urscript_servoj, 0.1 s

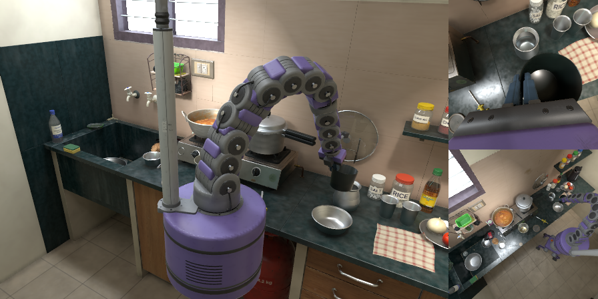R joints 51 10 11 30 19 1 124, 397 -435 274, 47 -27 -84, -50 -86 0, 10. Torso joints 213. Base. Camera -907 -181 933, 89 15 -43, 17 -98 2
servoj([0.8979, 0.1777, 0.1872, 0.5182, 0.3325, 0.0105, 2.1650])
rq_move(229)
set_torso([0.213])
set_base([0.000, 0.000, 0.0000])

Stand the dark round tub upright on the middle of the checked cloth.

servoj([0.8981, 0.1769, 0.1870, 0.5191, 0.3325, 0.0097, 2.1650])
rq_move(254)
set_base([-0.010, -0.045, 0.0169])
